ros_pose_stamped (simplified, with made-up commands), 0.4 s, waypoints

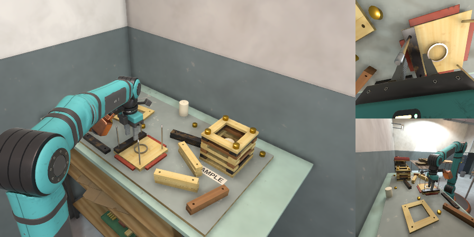R 545 352 70, -1 0 -100, 8 -100 0, 41. Base. Camera 43 -439 789, 58 59 -57, 73 -69 2
pose: {position: {x: 0.5452, y: 0.3525, z: 0.0696}, orientation: {x: -0.999, y: -0.040, z: 0.003, w: 0.001}}
gripper: {position: 0.0412}
base: {forward: 0.0000, left: 0.0000, turn_left: 0.000}

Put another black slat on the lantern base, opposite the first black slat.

pose: {position: {x: 0.5232, y: 0.3701, z: 0.1089}, orientation: {x: -0.994, y: 0.107, z: 0.003, w: -0.001}}
